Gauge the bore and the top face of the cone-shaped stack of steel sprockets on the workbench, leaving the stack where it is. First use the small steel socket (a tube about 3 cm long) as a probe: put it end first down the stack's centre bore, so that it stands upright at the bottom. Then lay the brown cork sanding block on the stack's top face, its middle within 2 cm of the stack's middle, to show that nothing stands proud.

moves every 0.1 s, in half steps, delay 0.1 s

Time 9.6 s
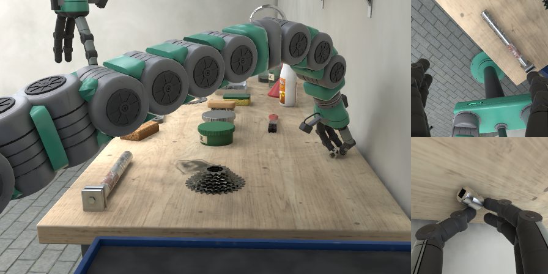C517 R581593519532587539452480585009t500487645i512513646m488513647e510525453 L435534502500600500563500422126t500575645i512426647m488426647e383456467

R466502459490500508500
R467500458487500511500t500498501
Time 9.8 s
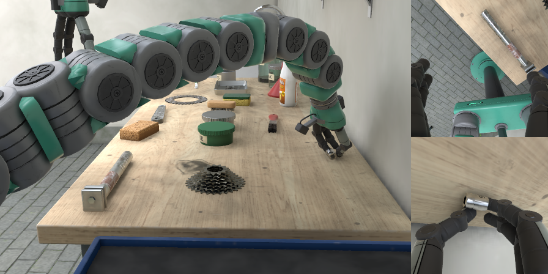C517 R577592515530588536452481586010t500486645i512513646m488513647e508520451 L435534502500600500563500422126t500575645i512426647m488426647e383456467

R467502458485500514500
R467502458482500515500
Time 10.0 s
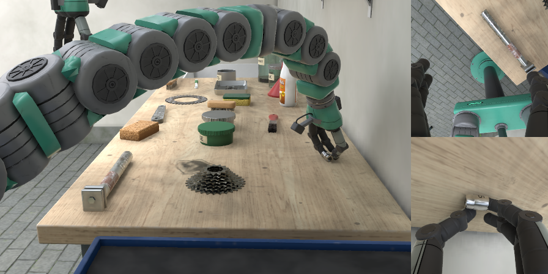C517 R574593511526591532453483587009t500487645i512513646m488513647e507517449 L435534502500600500563500422126t500575645i512426647m488426647e383456467

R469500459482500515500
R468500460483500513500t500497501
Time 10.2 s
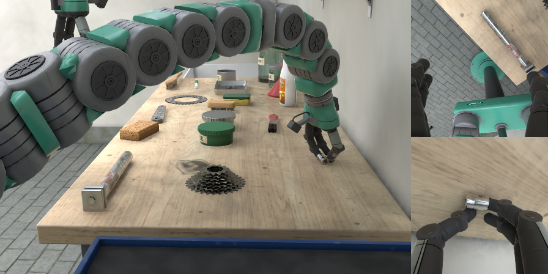C517 R570593506521594526453486587009t500487645i512513646m488513647e507516449 L435534502500600500563500422126t500575645i512426647m488426647e383456467

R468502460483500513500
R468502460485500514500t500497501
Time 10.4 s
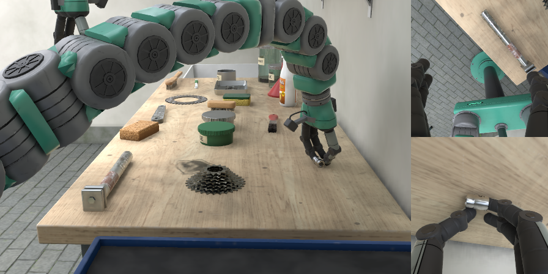C517 R567593502517596521454489588010t500486645i512513646m488513647e506514448 L435534502500600500563500422126t500575645i512426647m488426647e383456467

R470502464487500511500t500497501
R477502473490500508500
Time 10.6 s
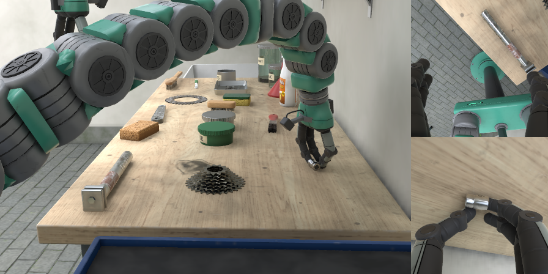C517 R564593498514598516454492589010t500486645i512513646m488513647e506512447 L435534502500600500563500422126t500575645i512426647m488426647e383456467

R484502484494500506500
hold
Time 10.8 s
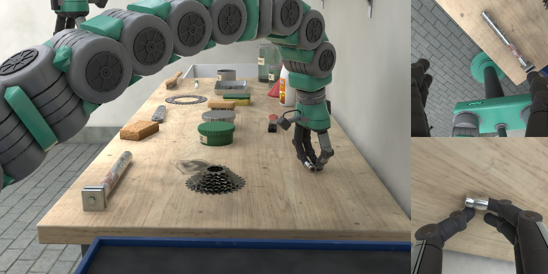C517 R562593496512598514455493589011t500485645i512513646m488513647e505511447 L435534502500600500563500422126t500575645i512426647m488426647e383456467

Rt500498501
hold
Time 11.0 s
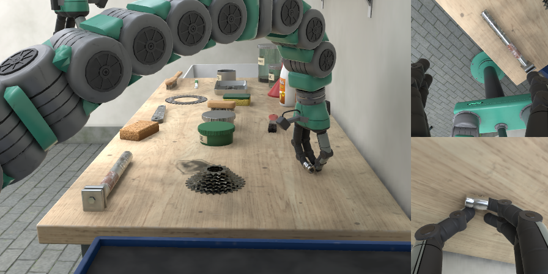C517 R561593495511598514455493589011t500485645i512513646m488513647e505511447 L435534502500600500563500422126t500575645i512426647m488426647e383456467

Rt500497501i500501500m500502500
Rt500490501i500507500m500507500
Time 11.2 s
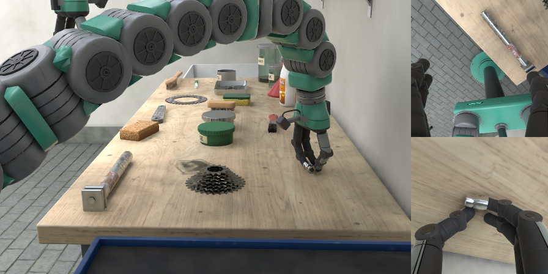C517 R561593495511598514455493589011t500485646i512513646m488513647e505511447 L435534502500600500563500422126t500575645i512426647m488426647e383456467

Rt500484500i500512500m500512500
Rt500482500m500510500
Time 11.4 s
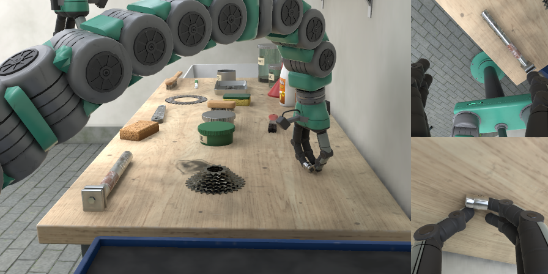C517 R561593496511598514455493589021t500480645i512518646m488519647e505511447 L435534502500600500563500422126t500575645i512426647m488426647e383456467

Rt500485500
Rt500489500
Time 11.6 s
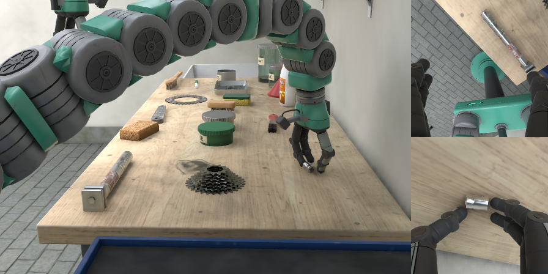C517 R561593496511598514455493589036t500471645i512524647m488524647e505511447 L435534502500600500563500422126t500575645i512426647m488426647e383456467

Rt500493501
Rt500496501
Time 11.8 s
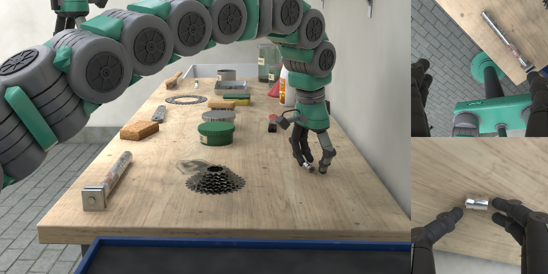C517 R561593495511598513455493589040t500468645i512525647m488525647e505511447 L435534502500600500563500422126t500575645i512426647m488426647e383456467

Rt500499501
R503502499t500500501
Rt500501501
Rt500502501
Rt500498501i500504500m500504500
R502500501m500505500
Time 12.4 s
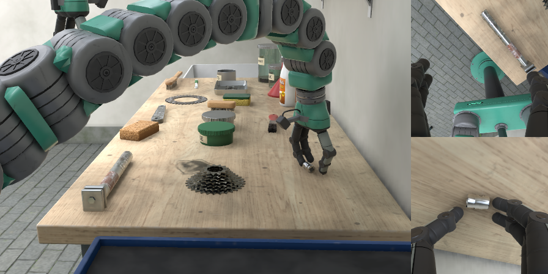C517 R561593495511599513455493589039t500469646i512526647m488526647e505511447 L435534502500600500563500422126t500575645i512426647m488426647e383456467

R502496501m500504500
R502492501i500502500
